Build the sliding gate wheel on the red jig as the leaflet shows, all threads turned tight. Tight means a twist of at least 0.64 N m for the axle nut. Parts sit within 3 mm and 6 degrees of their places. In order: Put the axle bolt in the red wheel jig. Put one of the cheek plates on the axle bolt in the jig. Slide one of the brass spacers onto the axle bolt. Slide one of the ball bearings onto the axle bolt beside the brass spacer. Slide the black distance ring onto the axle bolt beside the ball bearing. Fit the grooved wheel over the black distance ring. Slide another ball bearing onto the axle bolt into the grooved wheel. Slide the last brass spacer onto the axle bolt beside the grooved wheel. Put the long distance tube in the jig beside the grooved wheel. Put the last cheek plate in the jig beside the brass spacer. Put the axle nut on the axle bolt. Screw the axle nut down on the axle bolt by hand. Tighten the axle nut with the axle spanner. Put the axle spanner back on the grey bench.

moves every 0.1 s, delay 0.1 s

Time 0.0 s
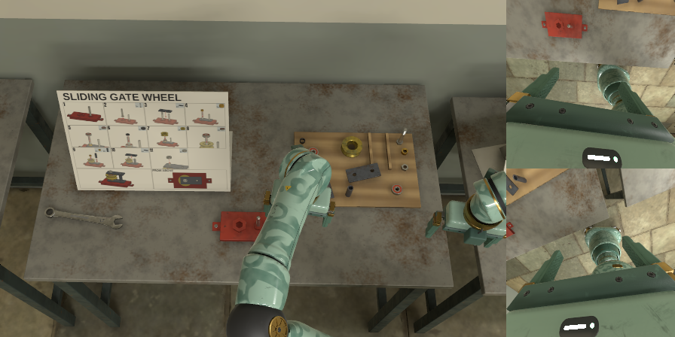C564 R606781347501600499598499482110e660734300 L522779358500600499599500483110e501715289

hold
R500500499 B501502503
L500500499 B504508511
L499500500 B508515521
B512522532
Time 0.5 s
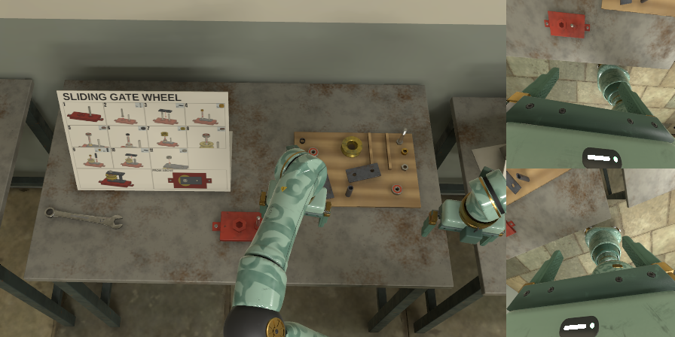C564 R600781349500600500599500486110e656734304 L516778357500600499599500486110e497715288

B515530542
B517536550
B520542558
B522546564
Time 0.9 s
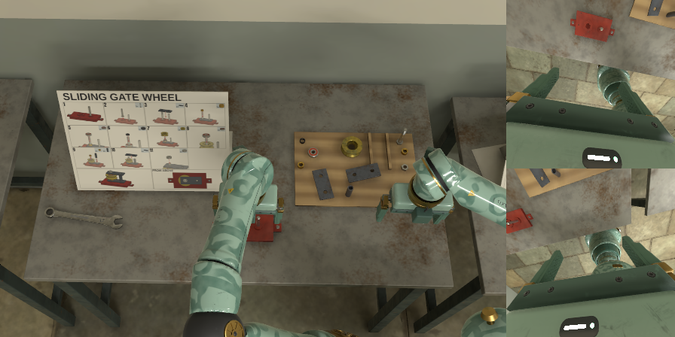C564 R572781360501600499600499501110e634734324 L488778356500600499600500501110e479715285

B524550569
B525553573
B524553574
B524553574
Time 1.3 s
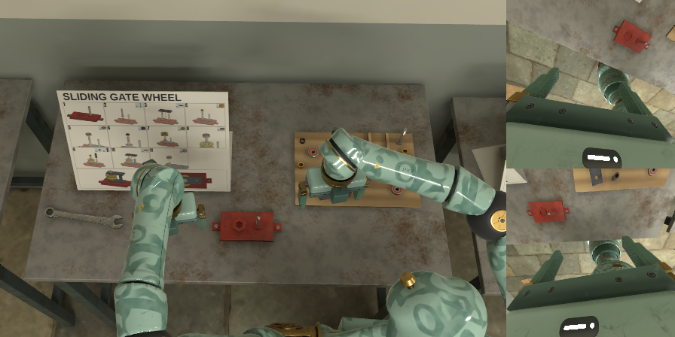C564 R529781369501600499598499522110e597734347 L447779347500600499597500522110e454715275

B524552572
B523549568
R501499500 B522545563
B520541556
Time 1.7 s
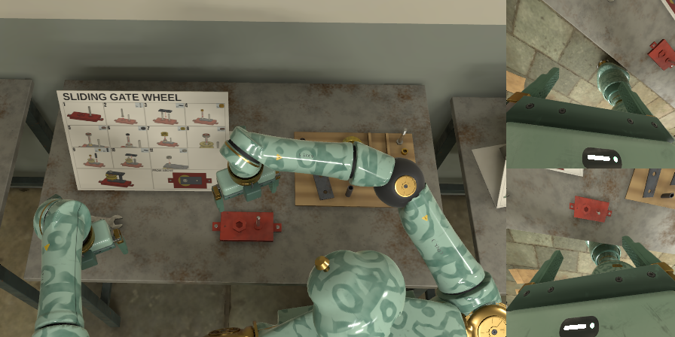C564 R486781368501600500591499542110e558734360 L411779330501600499591500542110e433715261

B517535548
B514528540
B511521530
B507514519
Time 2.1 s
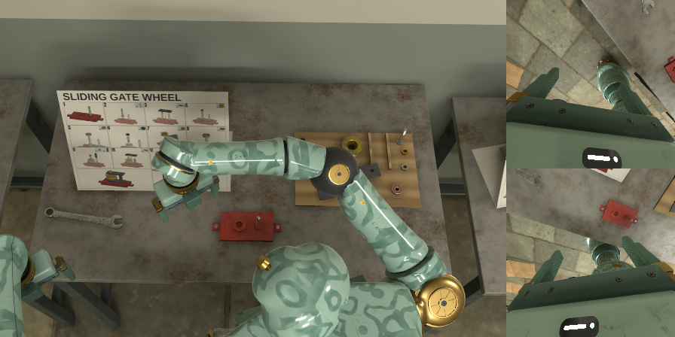C564 R463781364501600500586499552110e537734364 L393779317501600499585500552110e424715252

B503506509
hold
hold
hold
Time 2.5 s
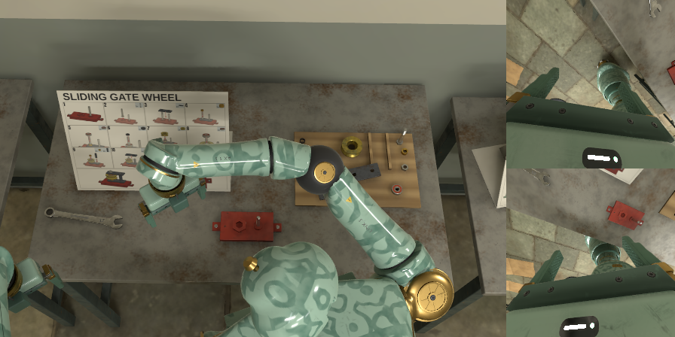C564 R459781363501600500584499554110e530734365 L390778314500600499584500554110e421715249

hold
hold
hold
R506501502500501500497
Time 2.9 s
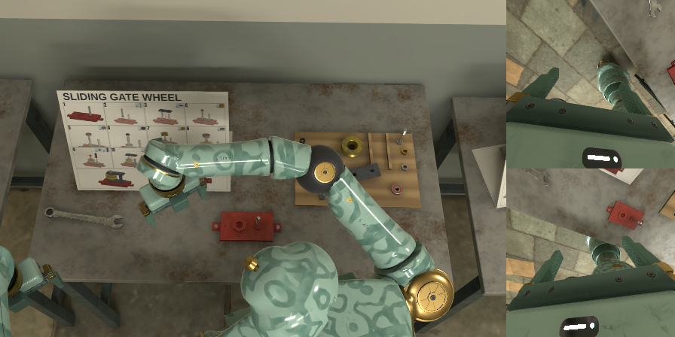C564 R458781363501600500584499554110e530734365 L389779314500600499584500554110e421715249

R512502506500502500489
R523504512500503500500
R534506518500504500487
R545508524500506500500
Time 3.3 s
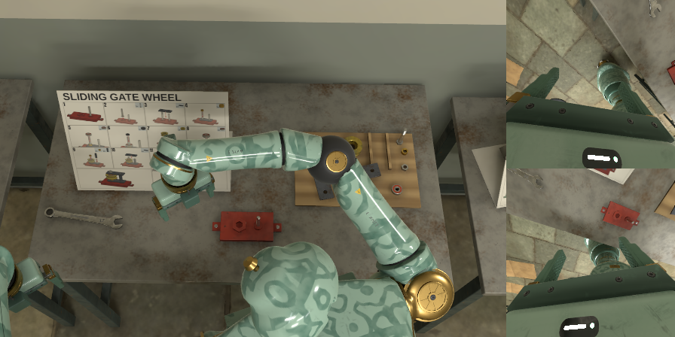C564 R468783368501600500587499550086e540733373 L389779314501600499584500554110e421715249

R552510527500509500487
R556511529499510500500
R557511530499511499487
R557510530500511499500
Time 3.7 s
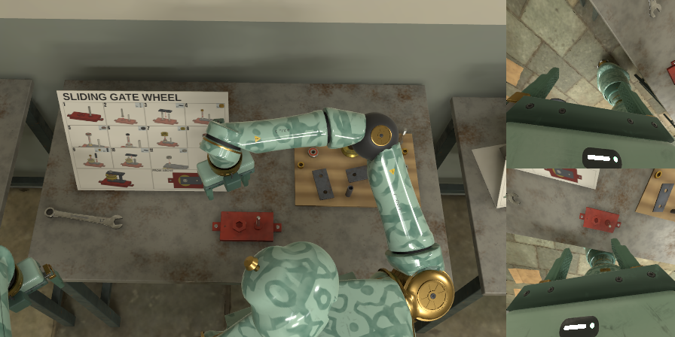C564 R488787379500600500592500539060e558734383 L390779314501600499584500554110e421715249

R557511529500512499488
R556511529500513499500
R556511530500513499487
R556510530500513499500
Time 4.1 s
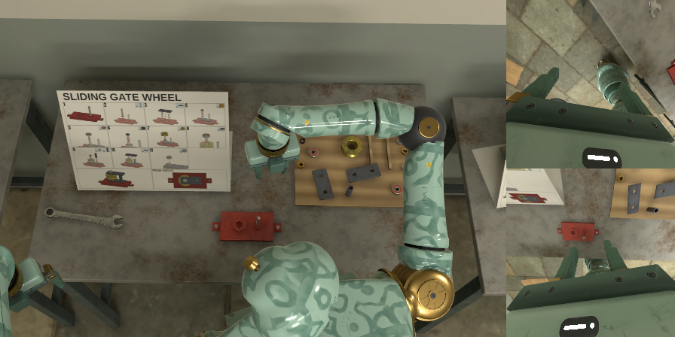C564 R515793393500600500598500520035e588739389 L390779314501600499584500554110e421715249

R557510530500513499491
R556510529500513500500
R556511529500513500500
R557511530500514499500
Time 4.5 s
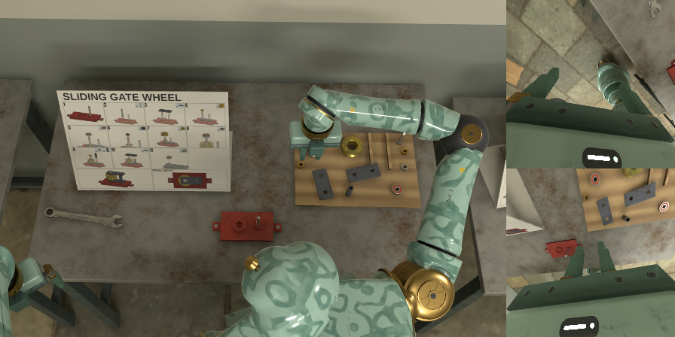C564 R536797405499600500600501503026e604742387 L390779314501600499584500554110e421715249

R557511531500514499500
R557510531500513499500
R557510530501512499500
R556511530501512499500
